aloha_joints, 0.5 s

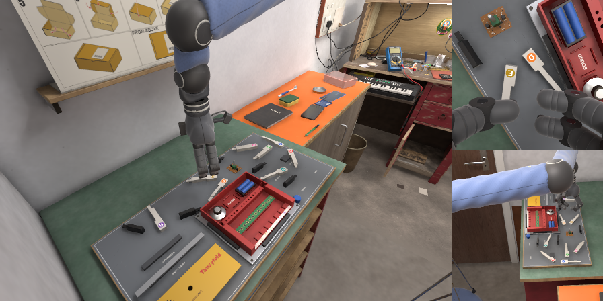R joints 100 27 -113 89 -72 9 28, 843 -150 99, -1 0 -100, -54 84 0, 17, tips 0 -20 159, 15 19 160, -15 19 160. Torso joints 703. Camera 629 293 524, 25 -75 -60, -96 -29 -4
[1.750, 0.478, -1.975, 1.549, -1.262, 0.165, 0.491, 0.11, 0.000, -0.020, 0.159, 0.015, 0.019, 0.160, -0.015, 0.019, 0.160, 0.703]

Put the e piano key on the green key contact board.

[1.722, 0.463, -1.987, 1.460, -1.241, 0.171, 0.512, 0.11, 0.000, -0.020, 0.159, 0.015, 0.019, 0.159, -0.015, 0.019, 0.160, 0.704]
